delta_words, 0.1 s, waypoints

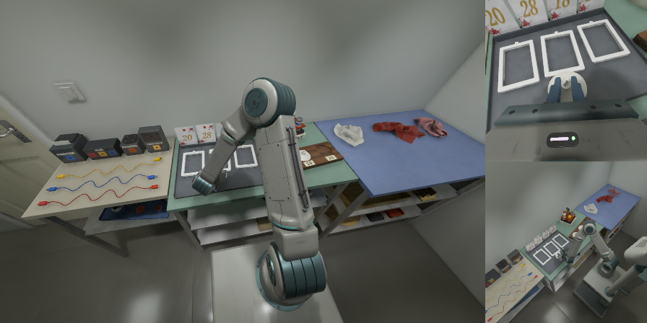R -124 627 503, 4 64 76, 100 0 -5, 19. Base. Camera 714, 0 74 67, 100 0 0

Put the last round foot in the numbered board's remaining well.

R right 15 up 15 away 8 tipright 1 close 19 B500500500
